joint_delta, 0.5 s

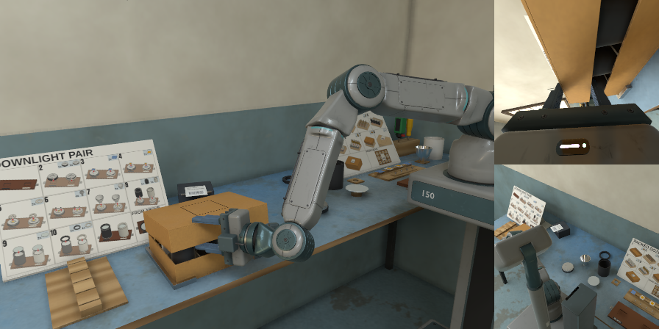R joints 21 74 21 80 46 -79 60, 739 -265 112, 49 -87 -11, 1 13 -99, 52. Torso joints 588. Base. Camera 1029 392 469, -52 -81 -27, -84 55 -3

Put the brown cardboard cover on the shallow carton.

R506505509491510523494490 B500500500
